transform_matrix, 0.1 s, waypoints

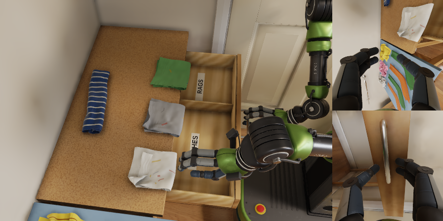R 281 -54 686, 100 5 -8, 8 1 100, 35, tips 0 -26 146, 12 25 147, -12 25 147. L 472 297 961, 85 -1 -53, -53 1 -85, 40, tips 0 29 145, 12 -28 147, -12 -28 146. Base. Camera 464 633 1697, 10 -56 -82, -99 -14 -3
right matrix: -0.051 0.084 0.995 0.281 0.999 0.005 0.051 -0.054 -0.001 0.996 -0.084 0.686; gripper: 0.035; thumb: 0.000 -0.026 0.146; index: 0.012 0.025 0.147; middle: -0.012 0.025 0.147
left matrix: -0.012 -0.529 0.849 0.472 -1.000 0.010 -0.008 0.297 -0.004 -0.849 -0.529 0.961; gripper: 0.040; thumb: 0.000 0.029 0.145; index: 0.012 -0.028 0.147; middle: -0.012 -0.028 0.146
base: 0.000 0.000 0.000

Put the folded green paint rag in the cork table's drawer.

right matrix: -0.051 0.084 0.995 0.260 0.999 0.005 0.051 -0.053 -0.001 0.996 -0.084 0.685; thumb: 0.000 -0.027 0.145
left matrix: -0.008 -0.531 0.847 0.473 -1.000 0.001 -0.009 0.298 0.003 -0.847 -0.531 0.962; thumb: 0.000 0.030 0.145; index: 0.012 -0.028 0.146; middle: -0.012 -0.029 0.146
